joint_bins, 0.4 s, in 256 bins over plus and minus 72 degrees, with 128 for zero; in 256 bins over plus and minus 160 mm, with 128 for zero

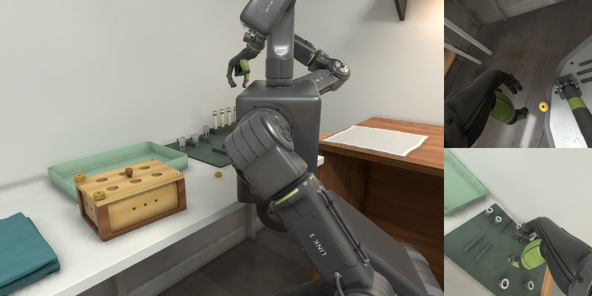R joints 79 130 -37 122 108 -88 23, 198 -485 1034, 0 0 -100, 94 -35 0, 33, tips 15 23 125, 24 70 126, 6 70 126, -10 40 66, -22 39 59. L joints -41 13 -8 84 150 18 -122, 113 267 330, -12 -5 -99, -96 -26 12, 39, tips 15 -20 124, 23 -74 126, 6 -74 125, -10 -40 66, -22 -39 60. Torso joints 255. Base. Camera -26 768 1192, 22 -92 -31, -97 -22 -3

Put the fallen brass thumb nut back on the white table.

128 128 128 128 128 128 128 87 128 128 128 128 128 128 128 128 128 128 128 128 128 128 128 132 125 124 128 123 149 157 105 128 128 128 128 128 128 128 128 128 128 128 128 128 128 128 128 128 128 128
